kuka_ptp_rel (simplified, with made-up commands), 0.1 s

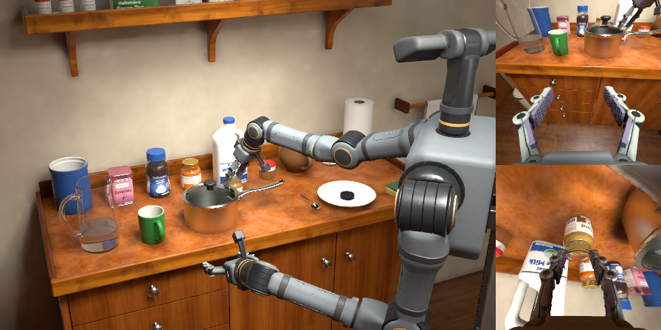R joints 59 18 34 6 -64 6, 753 -434 92, 48 -17 -86, 34 94 0, 44. L joints -3 -8 105 45 -52 124, 572 45 77, 72 -60 -35, -64 -77 0, 88. Torso joints 775. Camera 4 1212 925, 36 -84 -40, -92 -39 -1

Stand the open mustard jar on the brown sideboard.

R: GRIP(66.3)
